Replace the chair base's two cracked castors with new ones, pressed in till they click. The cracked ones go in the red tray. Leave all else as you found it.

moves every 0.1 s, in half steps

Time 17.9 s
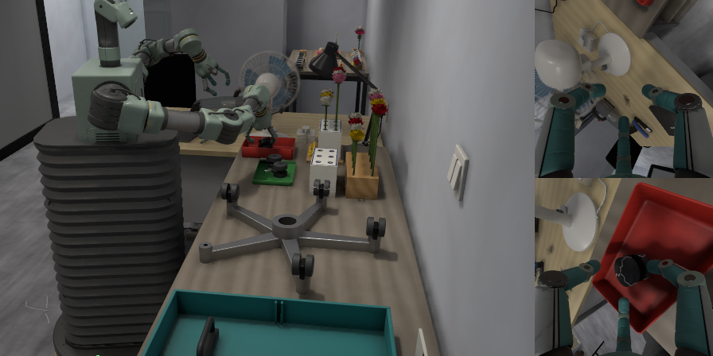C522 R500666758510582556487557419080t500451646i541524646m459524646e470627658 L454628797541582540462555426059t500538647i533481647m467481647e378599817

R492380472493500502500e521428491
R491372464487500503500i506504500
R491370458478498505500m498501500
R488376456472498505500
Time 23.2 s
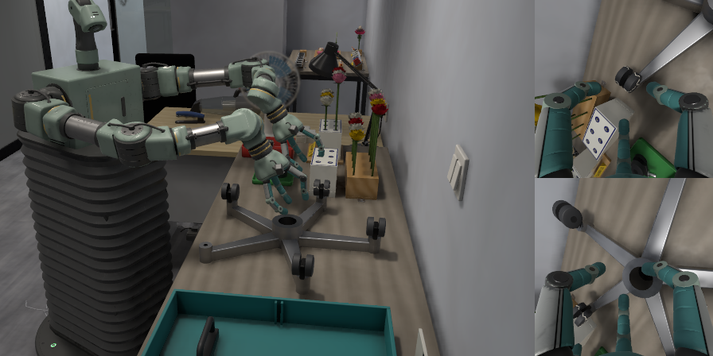C522 R520654577551585490417553517059t500462647i533519646m467519647e420611570 L534645628556582491441532426073t500545647i539478647m462478646e492594705

L512530476e502528476
L506514492
hold
hold
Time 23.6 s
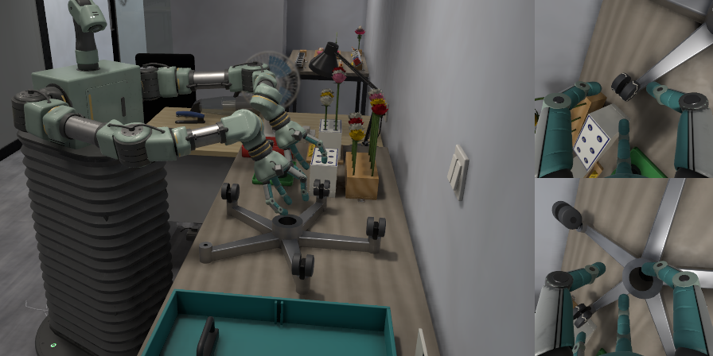C522 R520654577552585489417553517059t500462647i533519646m467519647e420611570 L536648626556582489443529423073t500545647i539478647m462478646e492598703

hold
R499512504 L504512501
R499526507e505508512 L513528503
R499538510e507512514 L523548504500498500500
R498538506 L529558503t500496500i496502500m504502500
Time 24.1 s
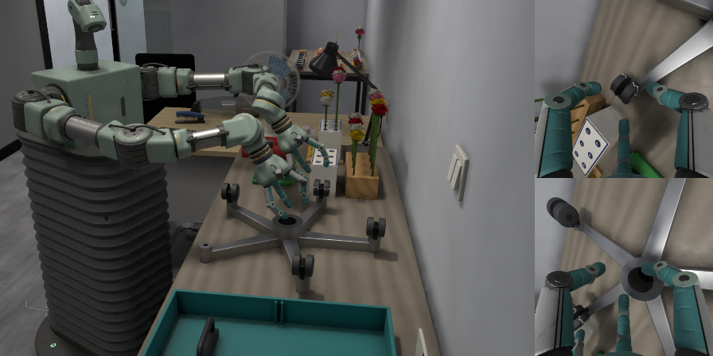C522 R520658578552585489417553517059t500462647i533519646m467519647e420612570 L538652627556582489443529423073t500545647i539478647m462478646e492600703

R497536503 L530560499t500495500
R494532500 L525554498t500495500i496503500m504502500
R494528500 L519544495t500496499i496503499m504502499
R494522500 L514532496t500487497i484509496m516509496
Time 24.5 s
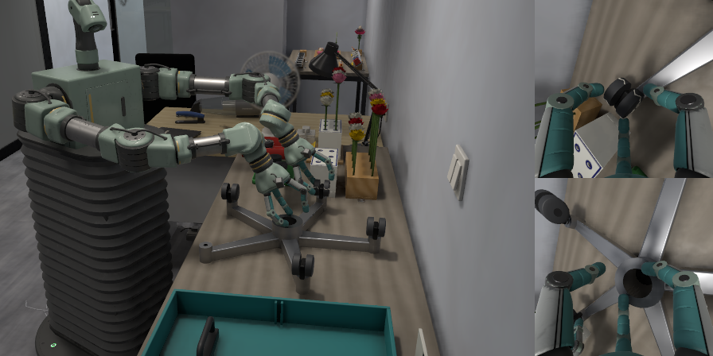C522 R521663578552585489417553517059t500462647i533518646m467518646e420615571 L543662627556582489444529423063t500539647i535480647m466480646e492606701

R496520499 L508520496t500495499i494503499m505503499
Ri500503501m500503501 Lt500502501i500500501m498499501
Ri500505501m499505501 L501510498
Ri500506502 Lt500497500i493503499m505503500
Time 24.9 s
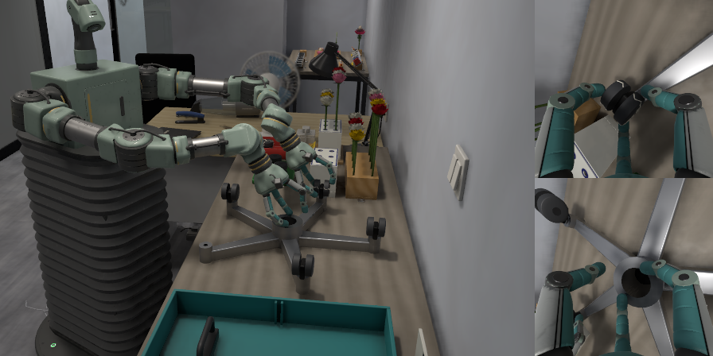C522 R520664578552585489417553517057t500462647i532515645m468515645e420616571 L544664626557582489444529423059t500537646i534481647m468481646e492608700

R498516499i501507502m499507502 Lt500482494i477513491m522513492
Ri502508502 Lt500470488i464520481m535520482
Ri502509502m498508502 Lt500471486i462522477m536521477
Ri502509502m498509502 L496494499t500473487m535520478
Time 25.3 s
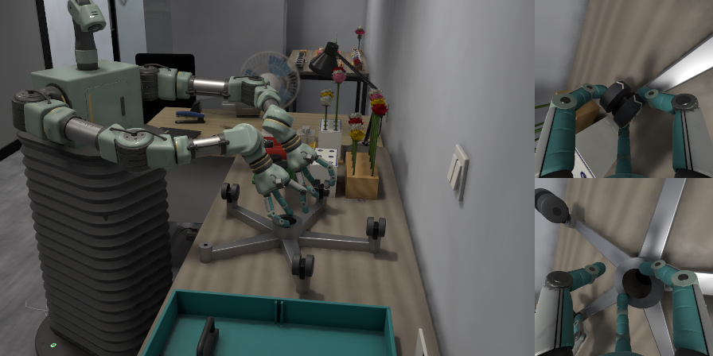C522 R521664578552585489417553517056t500462647i532515645m469515645e420616571 L544665627556582490444529422048t500530645i530483646m472484645e492609700

Ri503510503m497509503 L496484499i463520478
Ri503511503m497510503 L496472499
Rm497510503 L496460499
Ri503511502m496510502 L493450499
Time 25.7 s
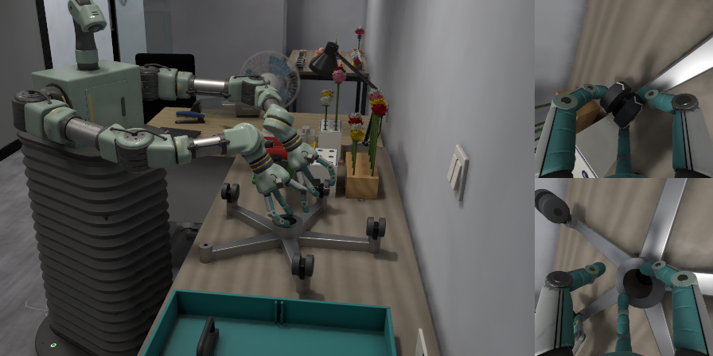C522 R521664578552585489417553517057t500462647i532516646m469517646e420615571 L544663626556582490444529422048t500530645i529484645m472484645e492607700

Ri504512502m496511502 L494454500
Rm495511502 L498466499i465519480
Ri504513502m495512502 L501476498
Ri505513502
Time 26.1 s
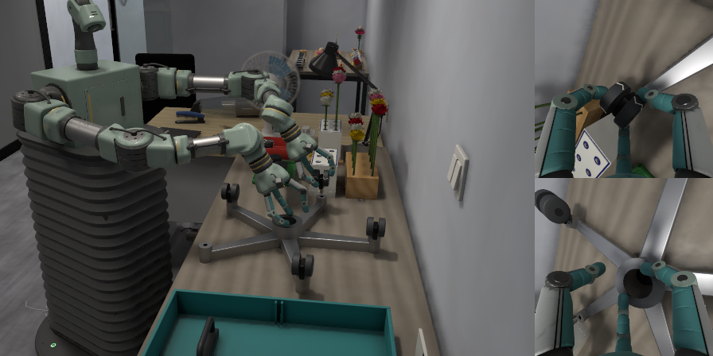C522 R521664578553584489417554516057t500462647i531517646m469517646e420615571 L544656627557582489444529423047t500530645i529483645m472484645e492604701

Rm494512502
Ri506513502m494512502
hold
Ri506514502m493512502
Ri507514501m493513501
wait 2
Ri508514502m492512502 L498498499
Rm492512502
hold
Ri509513502
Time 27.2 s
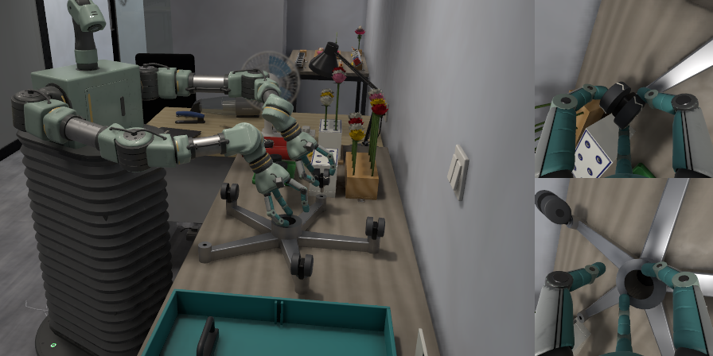C522 R521663578553584489417554516058t500462647i531519646m468519646e420615571 L544656627557582489444529423047t500530645i529483645m472484645e492603701

Rm491512502
hold
R493510499i510513502 L499492502499496502500
R494488500 L497480503493488502500
R491464498500502503500i510513502m490512503 L494462513489478504500
R485442496497504503500m492509502 L488442527483470504500
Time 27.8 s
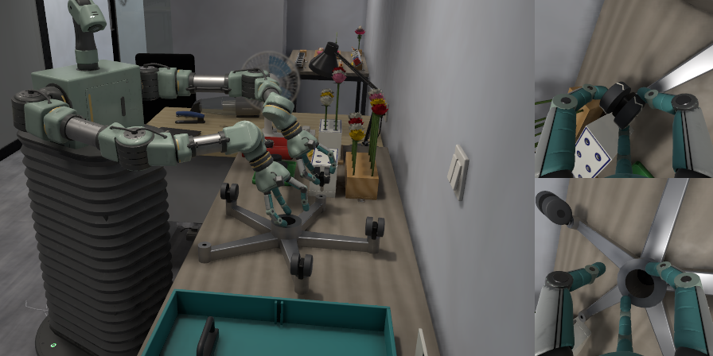C522 R521662578551585489417553517070t500462647i537527648m463527648e421614571 L544654627556582490448526419047t500530645i529483645m472484645e492602701

R464430483493506502500i503503500m497502500 L481426544479462506500
R432430469489508504500i495492499m505492499 L473418561476458506500
R402444452486508507500i493489499m507490498 L471418575476456506500
R387456442488508508500i494490499m507491498 L469420584476456506500
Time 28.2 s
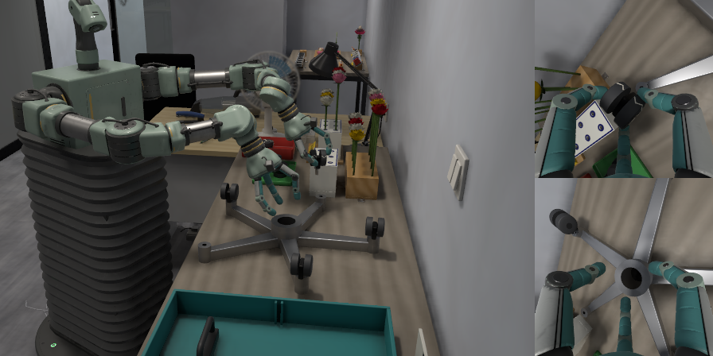C522 R512651574549585483416552518068t500462647i537524648m463524648e416606562 L541642636555583492467513406047t500530645i529483645m472484645e492596710

R381466437488508508500i496495499 L470424592476458506500
R379470435488508508500 L469428599478456508500
R377472436489508507500e421478423 L468434606478456508500
R377474436491508508500 L467438611478456505500
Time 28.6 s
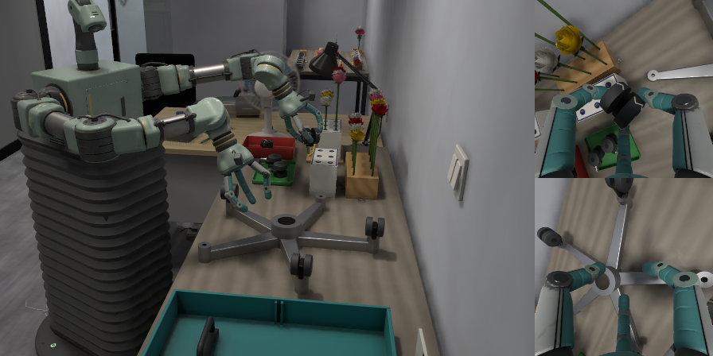C522 R493646562545585474415550518060t500462647i533520647m467519646e403600547 L536630652554584494492499400047t500530645i529483645m472484645e489591724

R377474436491508508500 L467444614478456505500
R378474434491506508500 L468448616478456505500
R378476434492506506500 L471456619478456505500
R378476434492506506500 L471462622478456505500t500474488i465519481m536520477
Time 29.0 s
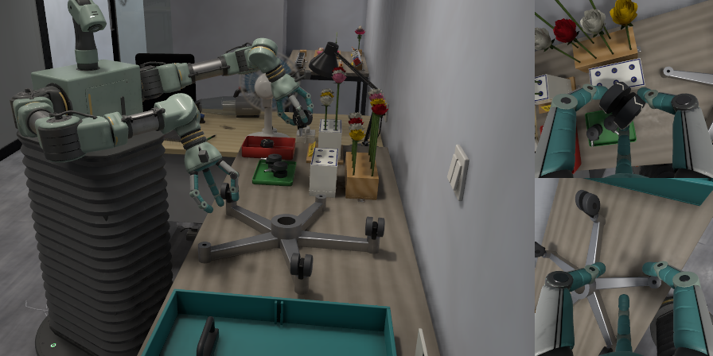C522 R473642551541585468414548518060t500462647i533519647m467519646e387596535 L531622672553585497517485403047t500530645i529483645m472484645e483590740

R377476436492506506500 L472470623481456505500
R377476436492506506500 L474474622481454505500
R377478436492506506500 L475482623479454503500
R378478434492506506500 L478490623479454503500
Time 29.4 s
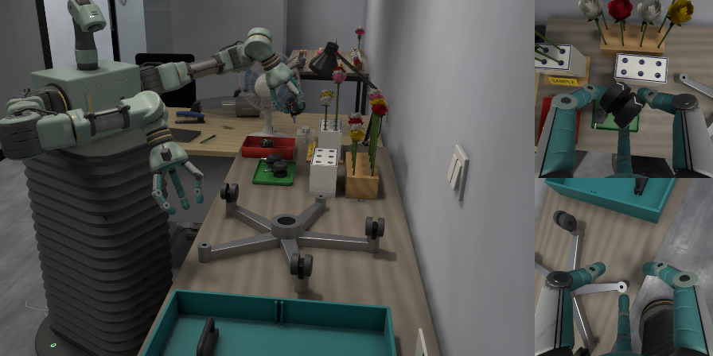C522 R452639540537585463413546519060t500462647i533519647m467519646e369592527 L526618693552586500542474413047t500530645i529483645m472484645e475591755

R379476435491506505500 L478498623479456503500
R378478437492506506500 L480504624479456503500
R377476436493506505500 L481510622479456503500
R377476436493506505500 L484518619480454502500
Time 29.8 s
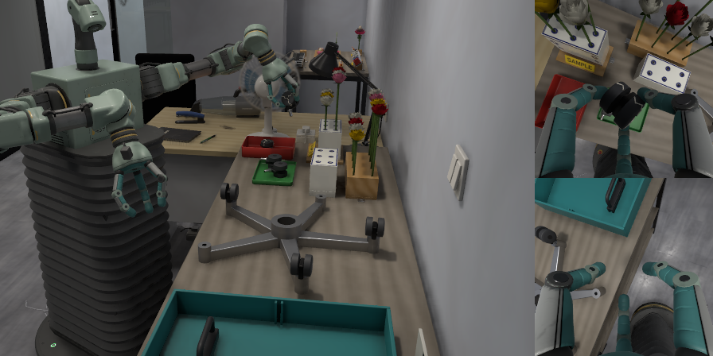C522 R432635528533584457413545520060t500462647i533519647m467519646e349591523 L523619713550587502563465430047t500530645i529483645m472484645e464597769

R378476434492506504500 L486526616480454502500
R379478435492506504500 L487534615479454500500
R381478437493506505500 L490542612479454500500
R384476439493506505500 L490548609480454499500
